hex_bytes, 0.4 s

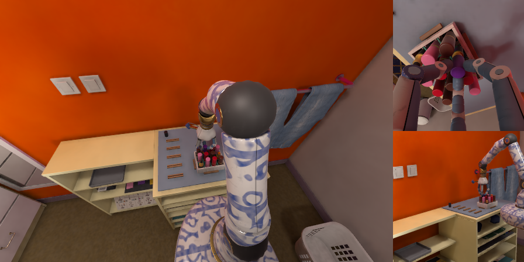R 45 596 452, 0 100 0, 77 0 64, 19, tips 0 -18 146, 15 8 146, -16 8 147. Base. Camera 1551, 0 73 68, 100 0 0

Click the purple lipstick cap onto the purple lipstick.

801801813800800800F9A80080080080E8017FE7F28027FD800800800
